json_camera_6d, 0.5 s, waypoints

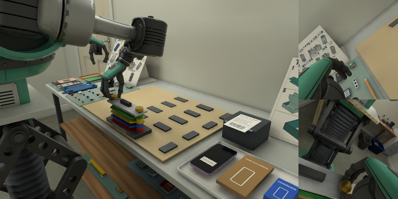R -147 -16 913, 2 94 35, -89 18 -42, 22, tips 14 26 124, 24 63 126, 6 62 125, -9 40 65, -21 39 59. L -261 -202 1157, 3 93 36, -77 25 -58, 50, tips 15 -14 124, 23 -79 125, 6 -79 125, -10 -41 66, -22 -39 60. Base. Camera 437, -3 -93 -37
{"right": {"position": [-0.147, -0.016, 0.913], "rotation": [0.459, 0.302, -0.836, -0.888, 0.182, -0.422], "gripper": 0.022, "thumb": [0.014, 0.026, 0.124], "index": [0.024, 0.063, 0.126], "middle": [0.006, 0.062, 0.125], "ring": [-0.009, 0.040, 0.065], "little": [-0.021, 0.039, 0.059]}, "left": {"position": [-0.261, -0.202, 1.157], "rotation": [0.631, 0.259, -0.731, -0.775, 0.249, -0.581], "gripper": 0.050, "thumb": [0.015, -0.014, 0.124], "index": [0.023, -0.079, 0.125], "middle": [0.006, -0.079, 0.125], "ring": [-0.010, -0.041, 0.066], "little": [-0.022, -0.039, 0.060]}, "base": [0.000, 0.000, 0.000]}

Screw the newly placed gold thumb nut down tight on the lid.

{"right": {"position": [-0.146, -0.015, 0.914], "rotation": [0.170, 0.340, -0.925, -0.985, 0.081, -0.151], "gripper": 0.004, "thumb": [0.019, 0.059, 0.112], "index": [0.021, 0.046, 0.120], "middle": [0.006, 0.047, 0.118], "ring": [-0.010, 0.040, 0.060], "little": [-0.020, 0.040, 0.054]}, "left": {"position": [-0.261, -0.202, 1.157], "rotation": [0.631, 0.259, -0.731, -0.775, 0.249, -0.581], "gripper": 0.050, "thumb": [0.015, -0.014, 0.124], "index": [0.023, -0.079, 0.125], "middle": [0.006, -0.079, 0.125], "ring": [-0.010, -0.041, 0.066], "little": [-0.022, -0.039, 0.060]}, "base": [0.000, 0.000, 0.000]}
